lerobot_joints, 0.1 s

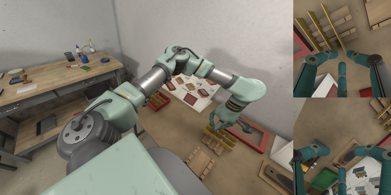R joints 92 43 -77 110 143 -129 105, 461 -203 1040, 0 0 -100, 98 17 0, 53, tips 0 -35 136, 30 18 136, -30 17 136. L joints 101 17 -107 89 128 -91 102, 524 55 952, 0 0 -100, -99 -10 0, 22, tips 0 20 147, 16 -9 147, -17 -9 147. Torso joints 370. Base. Head 52 43. Camera 78 64 1409, 45 57 -69, 79 -62 0
{"right_j1.pos": 92.2, "right_j2.pos": 42.6, "right_j3.pos": -76.9, "right_j4.pos": 110.2, "right_j5.pos": 143.2, "right_j6.pos": -129.5, "right_j7.pos": 105.1, "right_grip.pos": 38, "right_thumb_x.pos": 0.0, "right_thumb_y.pos": -34.8, "right_thumb_z.pos": 136.1, "right_index_x.pos": 29.9, "right_index_y.pos": 17.5, "right_index_z.pos": 135.9, "right_middle_x.pos": -29.8, "right_middle_y.pos": 17.4, "right_middle_z.pos": 135.8, "left_j1.pos": 100.7, "left_j2.pos": 17.1, "left_j3.pos": -107.4, "left_j4.pos": 88.8, "left_j5.pos": 127.7, "left_j6.pos": -91.1, "left_j7.pos": 101.8, "left_grip.pos": 15, "left_thumb_x.pos": 0.0, "left_thumb_y.pos": 19.5, "left_thumb_z.pos": 147.1, "left_index_x.pos": 15.9, "left_index_y.pos": -9.4, "left_index_z.pos": 147.2, "left_middle_x.pos": -16.5, "left_middle_y.pos": -9.4, "left_middle_z.pos": 146.8, "t1.pos": 369.8, "forward.pos": 0.0, "left.pos": 0.0, "turn_left.pos": 0.0, "pan.pos": 51.8, "tilt.pos": 43.2}

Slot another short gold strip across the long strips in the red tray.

{"right_j1.pos": 92.3, "right_j2.pos": 42.6, "right_j3.pos": -76.9, "right_j4.pos": 110.2, "right_j5.pos": 143.2, "right_j6.pos": -129.5, "right_j7.pos": 105.1, "right_grip.pos": 38, "right_thumb_x.pos": 0.0, "right_thumb_y.pos": -34.9, "right_thumb_z.pos": 136.1, "right_index_x.pos": 29.9, "right_index_y.pos": 17.3, "right_index_z.pos": 136.0, "right_middle_x.pos": -29.8, "right_middle_y.pos": 17.5, "right_middle_z.pos": 135.7, "left_j1.pos": 96.6, "left_j2.pos": 13.3, "left_j3.pos": -106.6, "left_j4.pos": 85.3, "left_j5.pos": 123.9, "left_j6.pos": -89.7, "left_j7.pos": 97.1, "left_grip.pos": 16, "left_thumb_x.pos": 0.0, "left_thumb_y.pos": 19.6, "left_thumb_z.pos": 147.1, "left_index_x.pos": 16.1, "left_index_y.pos": -9.3, "left_index_z.pos": 147.1, "left_middle_x.pos": -16.7, "left_middle_y.pos": -9.3, "left_middle_z.pos": 146.7, "t1.pos": 369.8, "forward.pos": 0.0, "left.pos": -0.1, "turn_left.pos": 0.0, "pan.pos": 51.8, "tilt.pos": 43.2}
